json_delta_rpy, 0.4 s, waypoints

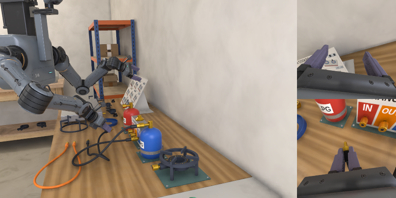R 414 17 890, 41 57 -71, 80 -59 -1, 15. L 529 464 1143, 72 54 -43, 22 -77 -60, 94. Base. Camera 806 -1256 1344, -12 97 -21, 99 11 -3

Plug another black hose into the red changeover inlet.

{"right": {"position": {"x": 31.1, "y": 6.9, "z": -9.0}, "rotation": {"roll": -0.6, "pitch": 0.2, "yaw": -27.8}, "grip": 0.00}, "left": {"position": {"x": -0.1, "y": 0.2, "z": 0.1}}, "base": {"forward": 0.1, "left": 0.1, "turn_left": 0.0}}
